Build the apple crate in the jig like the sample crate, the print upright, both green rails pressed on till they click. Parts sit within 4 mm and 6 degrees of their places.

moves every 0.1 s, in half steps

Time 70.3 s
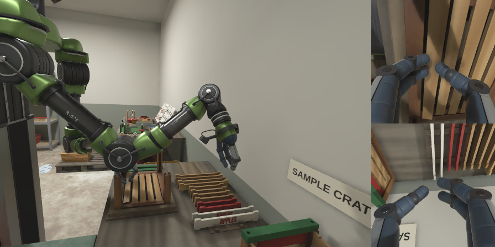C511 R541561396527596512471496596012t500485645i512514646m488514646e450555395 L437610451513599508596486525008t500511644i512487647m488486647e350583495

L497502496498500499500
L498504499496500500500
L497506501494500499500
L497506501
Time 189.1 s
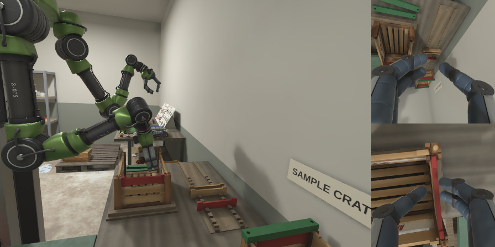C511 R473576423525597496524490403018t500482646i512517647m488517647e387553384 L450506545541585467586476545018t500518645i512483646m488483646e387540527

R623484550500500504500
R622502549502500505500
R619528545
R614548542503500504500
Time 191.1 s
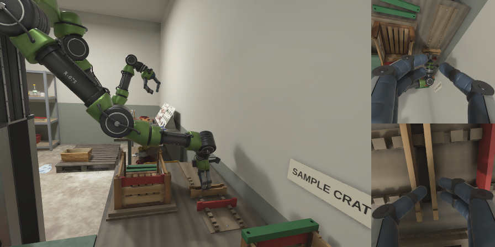C511 R527610444515599498524494403016t500483645i512516647m488517646e444529403 L450506545541585467586476545018t500518645i512483646m488483646e387540527

R500522496t500507497i500494498m500495498
R499510497t500512495i500490497m500490497
Rt500499501i500501501m500500501
Rt500495503
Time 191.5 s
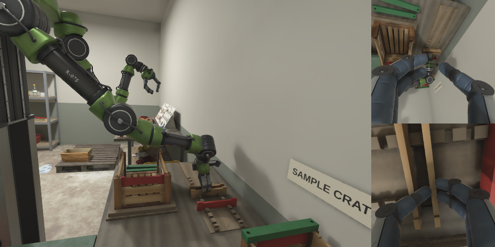C511 R527613444515599498524495403006t500489643i512511646m488512645e445527403 L450506545541585467586476545018t500518645i512483646m488483646e387540527

Rt500494503i500504501m500504502
R496500498
Rt500499500i500501500m500501500
hold
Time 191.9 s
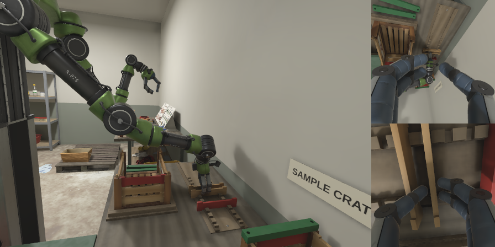C511 R527613444515599498524495403014t500483646i512515647m488515647e445528403 L450506545541585467586476545018t500518645i512483646m488483646e387540527

hold
Rt500505500i500496500m500495500
Rt500506500i500495500
Ri500495500m500495500
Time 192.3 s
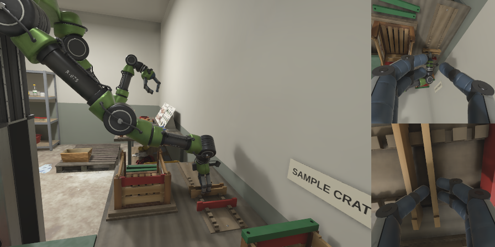C511 R527613444515599498524495403008t500487646i512513647m488512647e445528403 L450506545541585467586476545018t500518645i512483646m488483646e387540527

Rt500506500i500494500m500494500
Rt500506497i500496498m500495498
Rt500517491i500487494m500487494
Rt500527483i500479489m500478488
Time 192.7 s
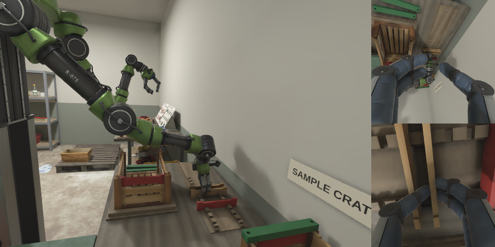C511 R527613444515599498524495403004t500489646i512511647m488510647e445528403 L450505545541585467586476545018t500518645i512483646m488483646e387540527

Rt500530481i500476487m500476487
R496494498t500528482
R496482498m500476487
R496466498t500527483
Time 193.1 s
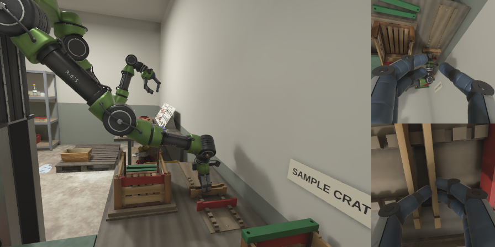C511 R527612444515599498524495403002t500491644i512511646m488510647e445528403 L450506545541585467586476545018t500518645i512483646m488483646e387540527

R495448502
R488434505500502500500
R469422519
R449412531
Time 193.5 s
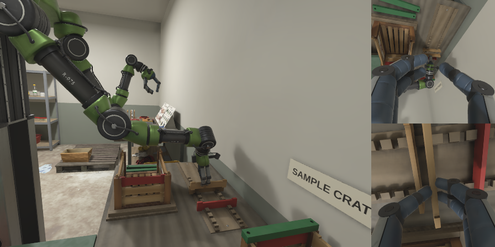C511 R525602445515599498524495403002t500491644i512510646m488510647e440532402 L450506545541585467586476545018t500518645i512483646m488483646e387540527

R427408544497500501500
R418408549
R411410554496500503500
R407416553
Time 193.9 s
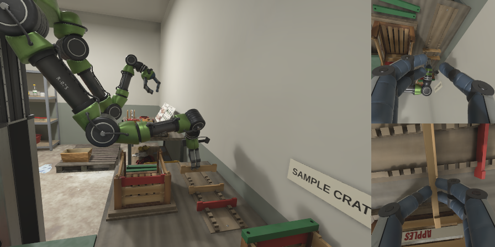C511 R512586453515599497524493403002t500491644i512510646m488510647e429539403 L450505545541585466586476545018t500518645i512483646m488483646e387540527

R400422552
R394432551
R386446549498502499500
R380462548
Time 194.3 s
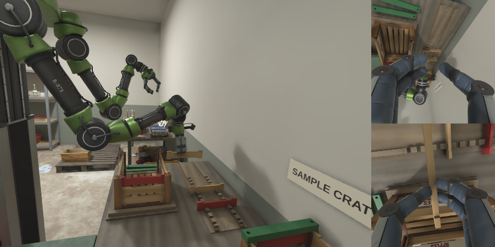C511 R494574463515599496523492403002t500491644i512510646m488510647e419543405 L450506545541585466586476545018t500518645i512483646m488483646e387540527

R375476545
R373486544499500497500 L497498496
R371494543
R369498542500500496500
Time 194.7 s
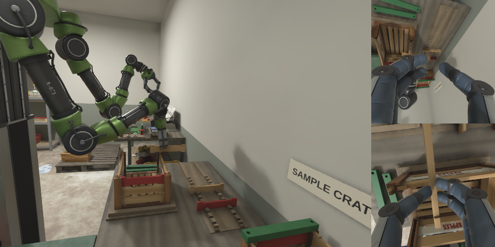C511 R472571471516599495523491403002t500491644i512510646m488510647e407548404 L450506545541585466586476545018t500518645i512483646m488483646e387540527

R370500540500500496500t500526484i500475486m500475486
R371502539
R382506535499498497500
R396510532
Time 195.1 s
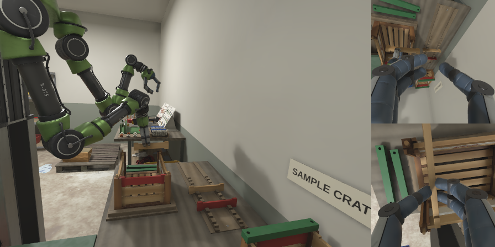C511 R450571478519598494522490403002t500491644i512510646m488510646e396551401 L450506545541585466586476545018t500518645i512483646m488483646e387540527

R423518524
R448522515500498500500
R474518506
hold
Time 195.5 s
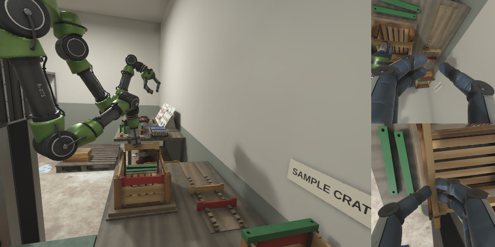C511 R440575481520598494524489403002t500491644i512510646m488510646e392551398 L450506545541585466586476545018t500518645i512483646m488483646e387540527

hold
hold
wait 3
R499496497
hold
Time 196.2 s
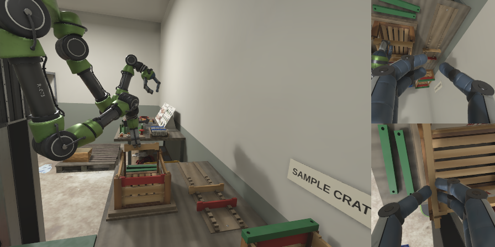C511 R440575481519598494524490403002t500491644i512510646m488510646e392552398 L450506545541585466586476545018t500518645i512483646m488483646e387540527

hold
hold
R497506496498500499500
R496512498497500496500
R496518498499500493500
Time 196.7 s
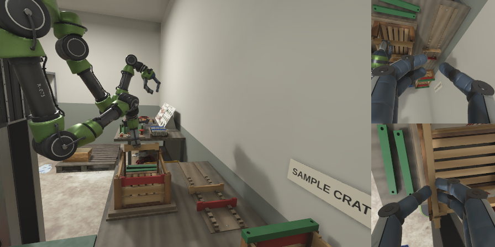C511 R440576481520598493524489404002t500491644i512510646m488510646e392552398 L450506545541585466586476545018t500518645i512483646m488483646e387540527

R495518497500500491500
R493514496
R494510494
R495506497501500503500
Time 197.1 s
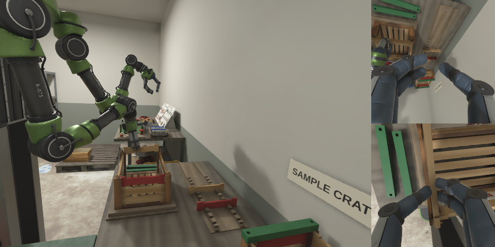C511 R439579481524597493523488403002t500491644i512510646m488510646e391552396 L450506545541585466586476545018t500518645i512483646m488483646e387540527

R499506497498500508500
R501506498499500511500
R501506498498500512500
hold
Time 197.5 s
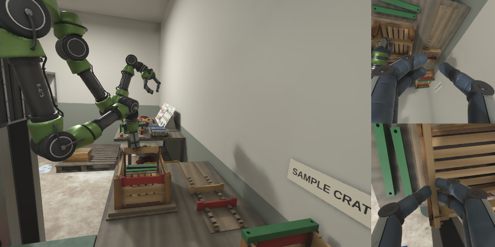C511 R439580481519598493524488404002t500491644i512510646m488510646e392552398 L450506545541585466586476545018t500518645i512483646m488483646e387540527

R499500497t500526485
hold
hold
R497510496
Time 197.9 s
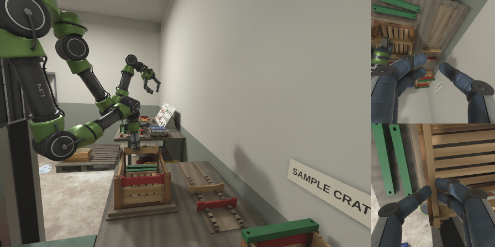C511 R439580481517598492524488404002t500491644i512510646m488510646e392552398 L450506545541585466586476545018t500518645i512483646m488483646e387540527

R497526496
R497552496
R497574496
R497592496
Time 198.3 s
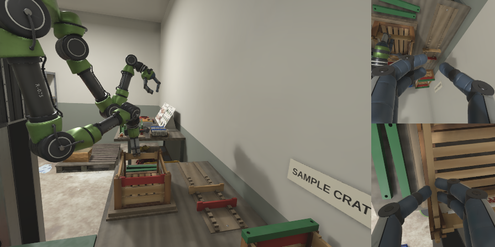C511 R439589481517598492524488404002t500491644i512510646m488510646e391552396 L450506545541585466586476545018t500518645i512483646m488483646e387540527

R497598496500498500500
R497588496
R497572496
R497550496
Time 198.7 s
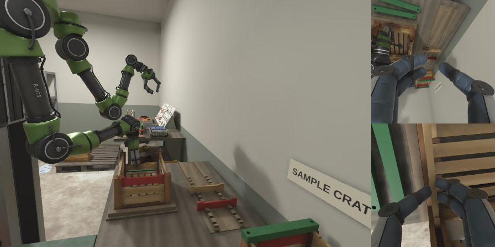C511 R440604481517598492525488404002t500491644i512510646m488510646e390552394 L450506545541585467586476545018t500518645i512483646m488483646e387540527

R499534497
hold
hold
hold
Rt500520490i500481490m500481490
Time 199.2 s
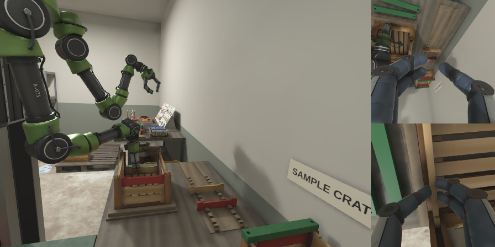C511 R440607481517598492525488404004t500490645i512511646m488510647e390552394 L450506545541585466586476545018t500518645i512483646m488483646e387540527

Rt500507497i500493497m500493497
Rt500499500i500501500m500501500
Rt500498500i500502500m500502500
Rt500497500i500503500m500503500
Rt500496500i500504500m500504500
Rt500494500i500505500m500505500
Ri500503500
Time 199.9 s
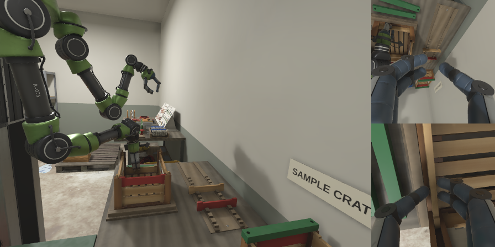C511 R440607481517598492525488404013t500485645i512515647m488515647e390552394 L450506545541585466586476545018t500518645i512483646m488483646e387540527

Ri500502500
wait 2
Rt500500501
R497496496
R497484496
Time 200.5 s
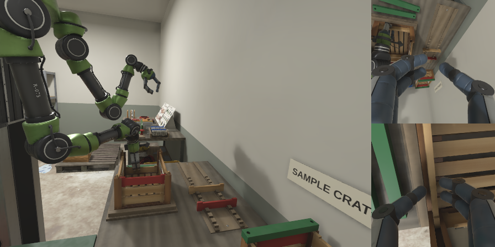C511 R439607481517598492525488404018t500482646i512517647m488517647e390552394 L450506545541585466586476545018t500518645i512483646m488483646e387540527

R499470497
R507450495
R521434491501500503500
R544424483
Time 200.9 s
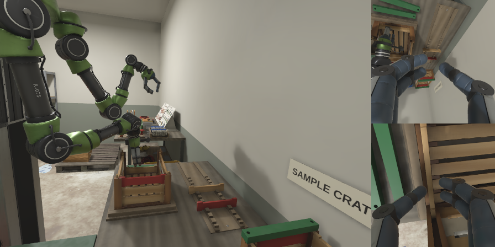C511 R442598480516598492525489404018t500482646i512517647m488517647e391552395 L450506545541585466586476545018t500518645i512483646m488483646e387540527

R566418475502498501500
R585418469
R597422465
R604430461500502500500
